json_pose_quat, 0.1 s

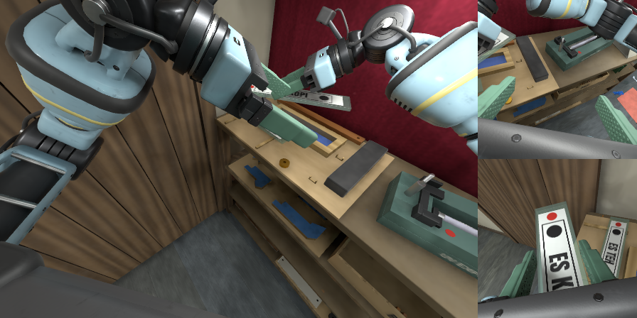R 658 4 222, 10 81 -58, 99 -14 -2, 57. L 440 -9 295, 22 -79 -58, -96 -26 0, 110. Base. Camera 212 16 427, 67 14 -73, 20 -98 0
{"right": {"position": [0.658, 0.004, 0.222], "rotation": [0.307, -0.673, -0.580, -0.341], "gripper": 0.057}, "left": {"position": [0.440, -0.009, 0.295], "rotation": [0.278, 0.705, -0.539, 0.368], "gripper": 0.110}, "base": [0.000, 0.000, 0.000]}

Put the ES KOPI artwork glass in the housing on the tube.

{"right": {"position": [0.657, 0.004, 0.223], "rotation": [0.306, -0.673, -0.580, -0.341], "gripper": 0.049}, "base": [0.000, 0.000, -0.006]}
